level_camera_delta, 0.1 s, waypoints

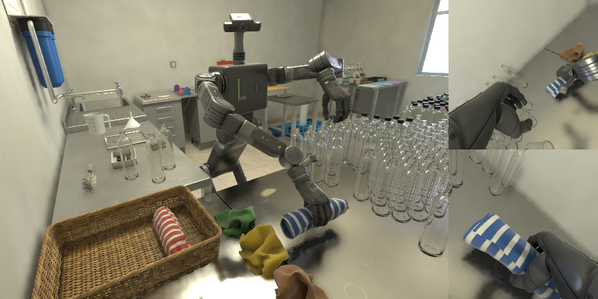R 293 539 670, 4 100 -6, 54 -7 -84, 48, tips 19 12 124, 21 76 125, 4 74 126, -13 73 122, -28 74 109. L 398 252 887, 0 100 0, -38 0 93, 31, tips 15 -24 124, 21 -70 125, 4 -70 125, -13 -70 122, -28 -72 110. Base. Camera 604, -2 38 93, 100 4 0

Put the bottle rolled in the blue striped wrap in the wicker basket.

R492470499500500499486t500535492i500479496m500489497r500496499l500496500 L500500501500500500499t500500500r500500500l500500500 B499501500
